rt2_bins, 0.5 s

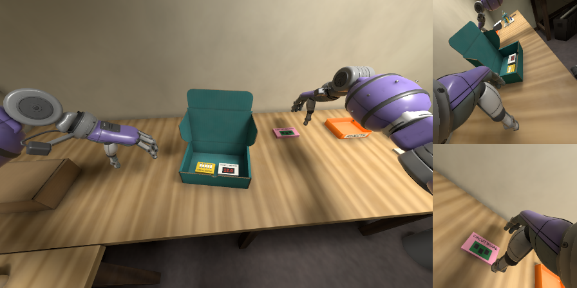R 687 -364 109, -1 1 -100, 99 11 0, 83, tips 15 -2 125, 21 96 126, 4 96 125, -12 96 122. L 433 242 128, 0 0 -100, -39 92 0, 90, tips 15 6 124, 21 -99 125, 4 -99 125, -12 -100 121. Base. Head 0 46. Camera 164 0 474, 69 0 -72, 0 -100 0

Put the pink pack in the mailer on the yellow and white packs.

0 129 127 116 128 128 128 35 128 128 128 128 128 128 128 128 128 128 128 128 128 128 128 128 128 128 16 128 128 128 128 128 128 128 128 128 128 128 128 128 128 128 128 128
